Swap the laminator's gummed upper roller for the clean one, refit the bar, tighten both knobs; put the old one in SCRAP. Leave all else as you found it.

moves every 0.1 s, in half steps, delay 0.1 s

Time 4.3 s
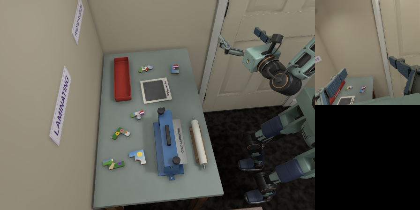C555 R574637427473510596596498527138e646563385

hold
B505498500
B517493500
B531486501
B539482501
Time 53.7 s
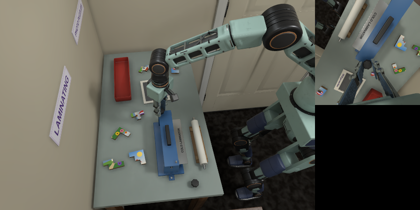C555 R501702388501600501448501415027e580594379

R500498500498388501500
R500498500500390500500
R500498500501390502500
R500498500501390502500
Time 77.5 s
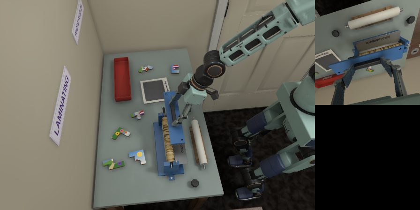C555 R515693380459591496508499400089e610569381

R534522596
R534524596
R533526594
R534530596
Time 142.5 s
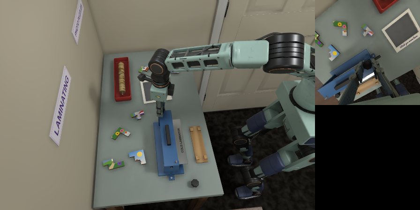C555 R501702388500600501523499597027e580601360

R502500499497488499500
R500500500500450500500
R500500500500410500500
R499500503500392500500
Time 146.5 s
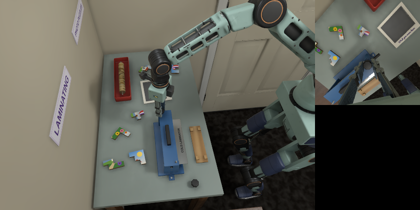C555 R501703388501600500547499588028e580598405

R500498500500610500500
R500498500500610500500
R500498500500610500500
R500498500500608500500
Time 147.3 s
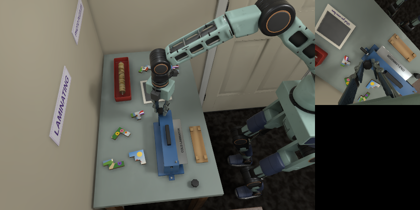C555 R501703388501600500583499444028e580595393

R499498498500608500500
R499498498500610500500
R499498498500608500500
R499498498500610500500
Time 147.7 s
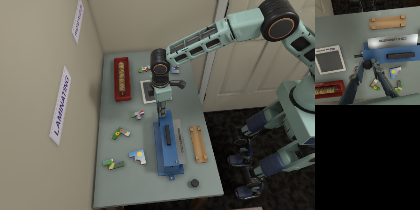C555 R501703388501600500515500401028e580594387

R499498498500610500500
R500498500500610500500
R500498500499608498500
R500498500497608499500
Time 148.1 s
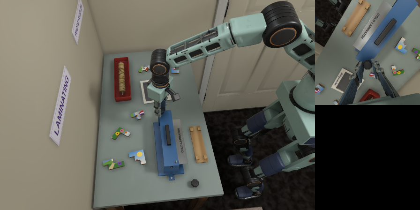C555 R501703388501600501436501423028e580594381

R500498500500608500500
R500498500500610500500
R502498499500610500500
R502498499500610500500
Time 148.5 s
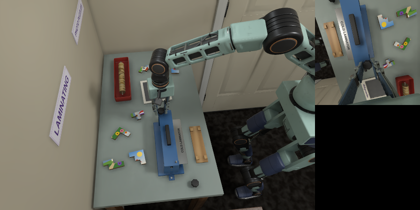C555 R501703388500600500400500496028e580595375

R502498499499608498500
R502498499499610498500
R502498499499608498500
R502500499499608498500
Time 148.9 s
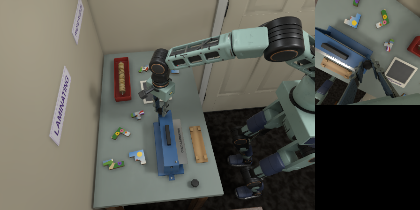C555 R501703388500600500430500571028e580597369

R502500499498608496500
R502500499498610496500
R502500499497602499500e497518473
R502500499497564499500
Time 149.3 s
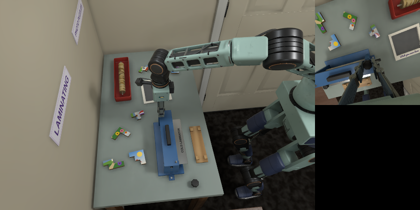C555 R501702388500600501505499600028e579600363

hold
hold
hold
R502500499498498501513
R502500499498490501500
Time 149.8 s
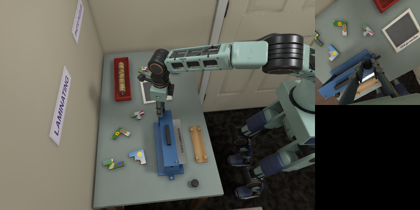C555 R501702388500600501523499597028e579602360

R502500499500452500500
R501500502500414500500
R498500501500398500500
R498500501500394500500
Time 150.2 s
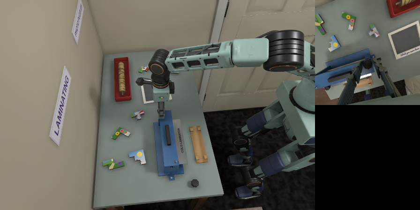C555 R501703388500600501489500599041e580600362

R500500500500396500500
R500500500500394500500
R500500500498394501500
R500498500499394503500
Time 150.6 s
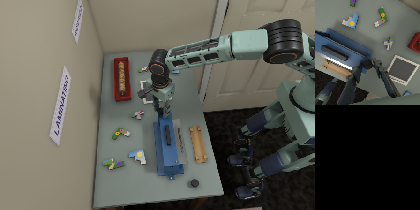C555 R501703388501600501421500561041e580598368

R501498502501394502500
R500500500500396500500
R500500500500396500500
R500500500500394500500
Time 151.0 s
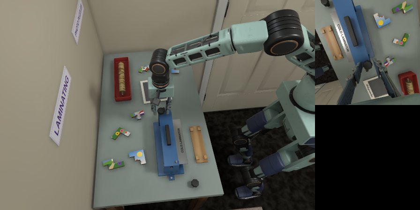C555 R501703388501600500401501485041e580596375

R500500500500396500500
R498500501500394500500
R500500500501394502500
R500500500501396502500
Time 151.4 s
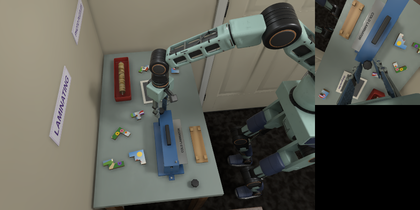C555 R501703388501600500443501418041e580595381

R500500500500396500500
R500500500500394500500
R500500500500396500500
R500498500500396500500
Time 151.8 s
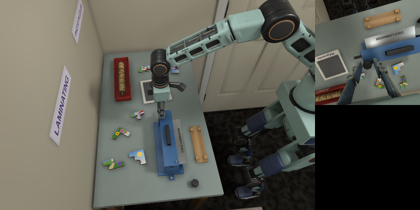C555 R501703388500600500519500402041e580594387

R500500500500394500500
R500500500500396500500
R500500500500394500500
R500500500500394500500
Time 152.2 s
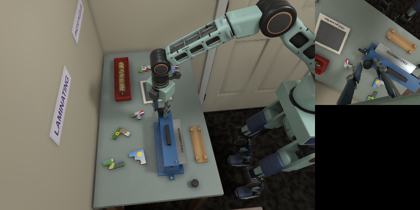C555 R501703388501600500584499445041e580595393

R500500500500396500500
R500500500500396500500
R501502502500396500500
R499500503501396502500
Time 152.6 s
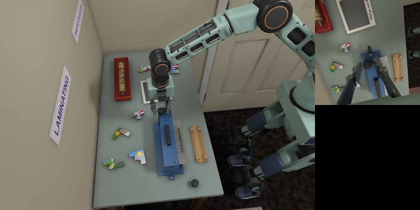C555 R501703387501600500597499523041e580596399

R500500500501396502500
R499500498500404500475
R500502500499442498500
R500500500500490500500
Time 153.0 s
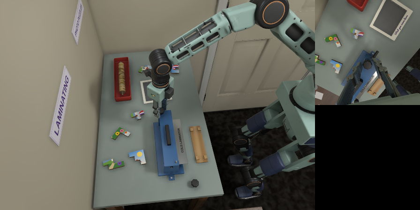C555 R501703388500600500553500585039e580598404

R500500500500546500500
R500498500500588500500
R500498500500606500500
R500498500500610500500
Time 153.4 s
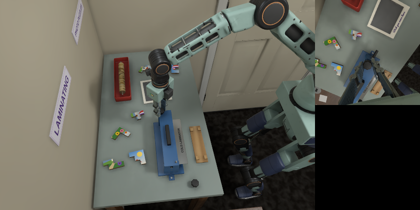C555 R501703388501600500574499568028e580597402

R499498498500610500500
R499498498500608500500
R499498498500610500500
R499498498500610500500
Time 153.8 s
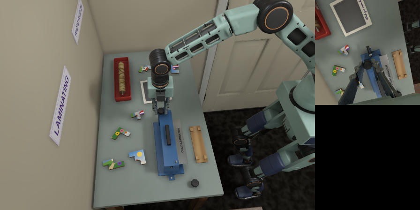C555 R501703388501600500600499492028e580595396

R499498498500608500500
R499498498500610500500
R499498498500610500500
R499498498500610500500
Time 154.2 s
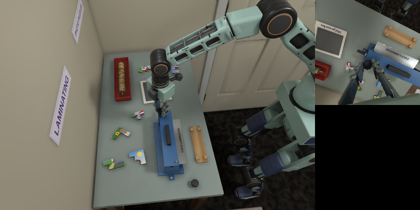C555 R501703388501600500561500421028e580594390

R499498498500610500500
R499498498500610500500
R499498498498608501500
R500498500498610501500
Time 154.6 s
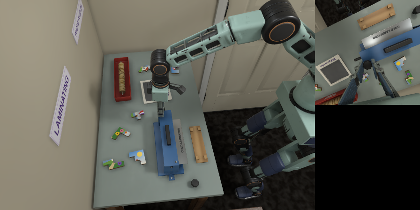C555 R501703388501600501483501402028e580594384

R500498500497608499500
R500498500497608499500
R500498500500608500500
R500498500500610500500
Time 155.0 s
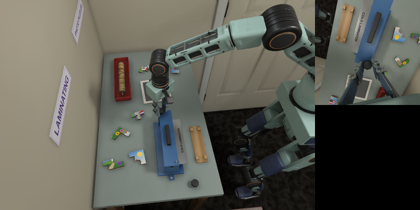C555 R501703388501600500415501447028e580595378

R500498500500610500500
R502500499500608500500
R502500499500606500500
R502500499499608498500
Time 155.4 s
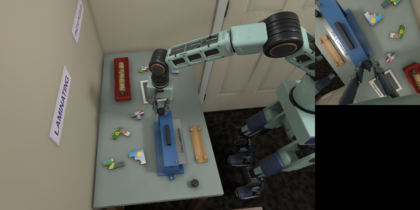C555 R501703388500600500403500526028e580596372

R502500499499594498500
R502500499499578498500
R502500499499564498500
R502500499499554498500
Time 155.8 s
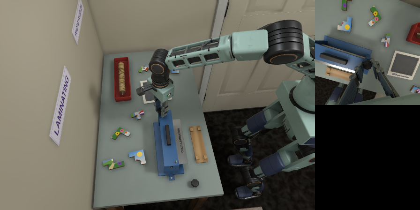C555 R501703388500600500444500583028e580598367

R502500499499544498500
R502500499499534498500
R502500499500522500500
hold
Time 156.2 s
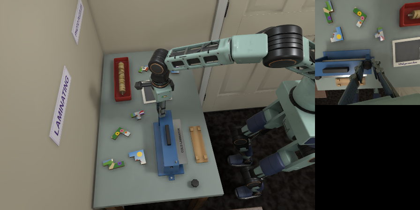C555 R501703388500600500474500597027e579600365

hold
R504500498499502498518
hold
R504498498
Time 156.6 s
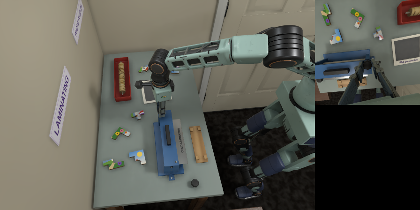C555 R501703388500600500477500597027e580600364

hold
hold
hold
hold
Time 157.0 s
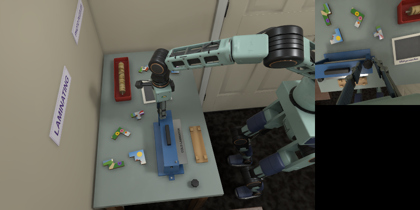C555 R501702388501600500478500598046e580600364

hold
R500486500
R500472500
R504460494500496500500
R509456481500486500500
